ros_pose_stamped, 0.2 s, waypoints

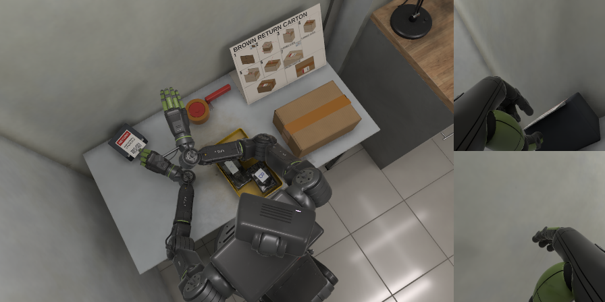R 611 -102 308, 77 -36 -52, 47 -23 85, 96, tips 15 -20 118, 21 113 119, 4 114 121, -13 114 117, -27 110 98. L 638 89 78, 84 29 -47, -44 -15 -88, 15, tips 15 -26 124, 15 -68 125, 6 -44 74, -10 -40 66, -22 -39 60. Base. Camera 34 51 1482, 25 -15 -96, -68 -73 -6
right_pose: {position: {x: 0.6113, y: -0.1017, z: 0.3080}, orientation: {x: 0.739, y: 0.465, z: 0.263, w: 0.410}}
right_gripper: {position: 0.0960}
right_thumb: {thumb_x: 0.0147, thumb_y: -0.0204, thumb_z: 0.1183}
right_index: {index_x: 0.0212, index_y: 0.1134, index_z: 0.1194}
right_middle: {middle_x: 0.0042, middle_y: 0.1142, middle_z: 0.1210}
right_ring: {ring_x: -0.0129, ring_y: 0.1144, ring_z: 0.1173}
right_little: {little_x: -0.0274, little_y: 0.1097, little_z: 0.0985}
left_pose: {position: {x: 0.6375, y: 0.0888, z: 0.0779}, orientation: {x: -0.697, y: 0.499, z: -0.298, w: 0.420}}
left_gripper: {position: 0.0149}
left_thumb: {thumb_x: 0.0145, thumb_y: -0.0260, thumb_z: 0.1245}
left_index: {index_x: 0.0153, index_y: -0.0681, index_z: 0.1252}
left_middle: {middle_x: 0.0063, middle_y: -0.0439, middle_z: 0.0743}
left_ring: {ring_x: -0.0096, ring_y: -0.0404, ring_z: 0.0661}
left_little: {little_x: -0.0216, little_y: -0.0393, little_z: 0.0596}
base: {forward: 0.0000, left: 0.0000, turn_left: 0.000}

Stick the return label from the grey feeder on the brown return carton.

right_thumb: {thumb_x: 0.0148, thumb_y: -0.0204, thumb_z: 0.1183}
right_index: {index_x: 0.0213, index_y: 0.1141, index_z: 0.1192}
right_middle: {middle_x: 0.0045, middle_y: 0.1143, middle_z: 0.1207}
right_little: {little_x: -0.0286, little_y: 0.1126, little_z: 0.0963}
left_pose: {position: {x: 0.6513, y: 0.0910, z: 0.0775}, orientation: {x: -0.697, y: 0.499, z: -0.298, w: 0.419}}
left_gripper: {position: 0.0153}
left_thumb: {thumb_x: 0.0146, thumb_y: -0.0257, thumb_z: 0.1245}
left_index: {index_x: 0.0148, index_y: -0.0686, index_z: 0.1252}
left_middle: {middle_x: 0.0062, middle_y: -0.0439, middle_z: 0.0736}
left_ring: {ring_x: -0.0097, ring_y: -0.0404, ring_z: 0.0654}
left_little: {little_x: -0.0212, little_y: -0.0388, little_z: 0.0595}
base: {forward: -0.0001, left: -0.0001, turn_left: 0.000}
